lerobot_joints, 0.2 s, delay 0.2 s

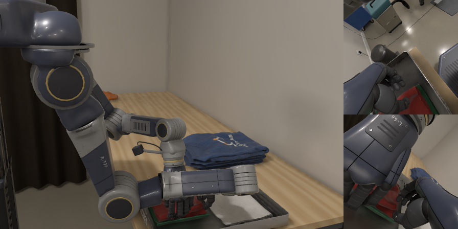R joints -6 25 19 67 48 -99 -95, 471 -76 65, 0 33 -94, 1 94 33, 20, tips 15 29 125, 21 64 125, 4 64 125, -13 65 122, -28 67 109. L joints 1 38 -67 83 42 -82 -25, 356 -82 64, 1 33 -94, 1 94 33, 24, tips 15 -27 124, 21 -67 126, 4 -66 125, -13 -67 121, -27 -68 110. Torso joints 680. Base. Camera 75 -827 577, 34 90 -27, 94 -35 2
{"right_j1.pos": -6.3, "right_j2.pos": 24.8, "right_j3.pos": 18.7, "right_j4.pos": 67.2, "right_j5.pos": 48.3, "right_j6.pos": -99.0, "right_j7.pos": -95.4, "right_grip.pos": 21, "right_thumb_x.pos": 14.7, "right_thumb_y.pos": 29.1, "right_thumb_z.pos": 124.6, "right_index_x.pos": 21.1, "right_index_y.pos": 64.3, "right_index_z.pos": 125.0, "right_middle_x.pos": 3.9, "right_middle_y.pos": 64.5, "right_middle_z.pos": 125.5, "right_ring_x.pos": -12.8, "right_ring_y.pos": 64.5, "right_ring_z.pos": 121.9, "right_little_x.pos": -27.9, "right_little_y.pos": 66.8, "right_little_z.pos": 109.2, "left_j1.pos": 1.0, "left_j2.pos": 38.1, "left_j3.pos": -66.9, "left_j4.pos": 82.7, "left_j5.pos": 41.8, "left_j6.pos": -81.7, "left_j7.pos": -24.7, "left_grip.pos": 25, "left_thumb_x.pos": 14.8, "left_thumb_y.pos": -27.4, "left_thumb_z.pos": 124.0, "left_index_x.pos": 20.7, "left_index_y.pos": -66.8, "left_index_z.pos": 125.7, "left_middle_x.pos": 4.0, "left_middle_y.pos": -66.3, "left_middle_z.pos": 124.8, "left_ring_x.pos": -12.7, "left_ring_y.pos": -67.1, "left_ring_z.pos": 121.3, "left_little_x.pos": -27.0, "left_little_y.pos": -68.5, "left_little_z.pos": 109.6, "t1.pos": 680.5, "forward.pos": 0.0, "left.pos": 0.0, "turn_left.pos": 0.0}

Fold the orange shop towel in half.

{"right_j1.pos": -9.1, "right_j2.pos": 26.1, "right_j3.pos": 14.9, "right_j4.pos": 76.9, "right_j5.pos": 40.6, "right_j6.pos": -101.4, "right_j7.pos": -84.2, "right_grip.pos": 21, "right_thumb_x.pos": 15.2, "right_thumb_y.pos": 29.6, "right_thumb_z.pos": 124.5, "right_index_x.pos": 21.1, "right_index_y.pos": 64.2, "right_index_z.pos": 124.9, "right_middle_x.pos": 3.8, "right_middle_y.pos": 65.0, "right_middle_z.pos": 125.1, "right_ring_x.pos": -12.8, "right_ring_y.pos": 64.4, "right_ring_z.pos": 121.9, "right_little_x.pos": -27.8, "right_little_y.pos": 66.9, "right_little_z.pos": 109.2, "left_j1.pos": 10.7, "left_j2.pos": 33.3, "left_j3.pos": -65.1, "left_j4.pos": 92.0, "left_j5.pos": 44.8, "left_j6.pos": -80.9, "left_j7.pos": -30.1, "left_grip.pos": 25, "left_thumb_x.pos": 15.0, "left_thumb_y.pos": -27.0, "left_thumb_z.pos": 124.0, "left_index_x.pos": 20.8, "left_index_y.pos": -67.3, "left_index_z.pos": 125.9, "left_middle_x.pos": 4.1, "left_middle_y.pos": -66.0, "left_middle_z.pos": 124.9, "left_ring_x.pos": -12.6, "left_ring_y.pos": -67.2, "left_ring_z.pos": 121.1, "left_little_x.pos": -27.8, "left_little_y.pos": -68.0, "left_little_z.pos": 109.5, "t1.pos": 680.5, "forward.pos": 0.0, "left.pos": 0.1, "turn_left.pos": 0.0}
